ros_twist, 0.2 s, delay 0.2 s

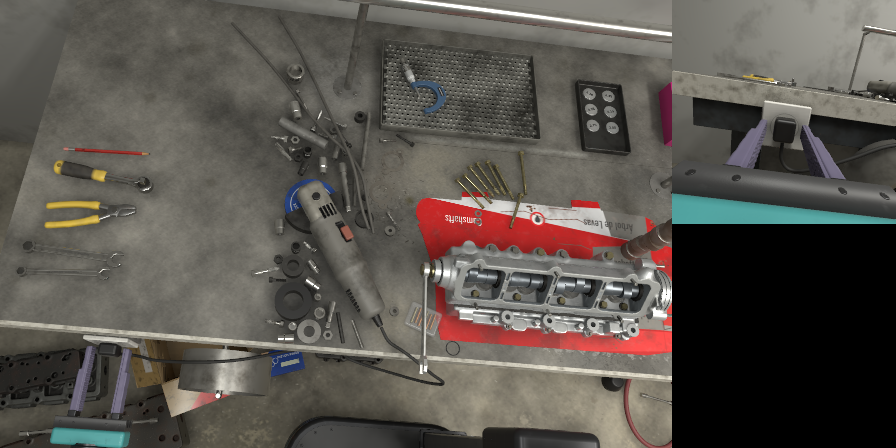R 651 -317 832, 0 -100 0, -100 0 0, 58. Camera 306 -217 1941, -7 -35 -93, -99 -7 10

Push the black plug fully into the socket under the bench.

twist: {linear: {x: -0.003, y: 0.109, z: 0.017}, angular: {x: 0.00, y: 0.00, z: 0.00}}
gripper: {position: 0.058}
